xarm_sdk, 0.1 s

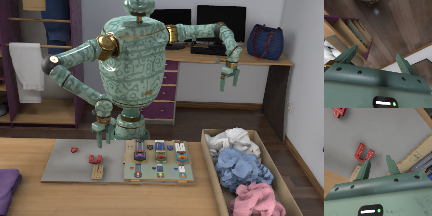R 299 -428 84, 0 0 -100, -10 100 0, 45. L 456 326 239, 0 0 -100, 0 100 0, 110. Base. Camera 1563 -1374 1042, -62 65 -43, 71 71 6
right.set_servo_cartesian([299.1, -428.5, 84.4, -179.9, 0.1, -174.5])
right.set_gripper_position(346)
left.set_servo_cartesian([456.3, 326.4, 238.9, -179.9, 0.0, -179.9])
left.set_gripper_position(850)
base.move(0.0, 0.0, 0.0)

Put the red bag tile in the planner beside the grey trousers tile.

right.set_servo_cartesian([242.1, -466.3, 84.1, -179.7, -0.4, -156.0])
left.set_servo_cartesian([456.3, 326.5, 238.9, -180.0, 0.0, -179.9])
base.move(-0.1, -0.1, 0.0)
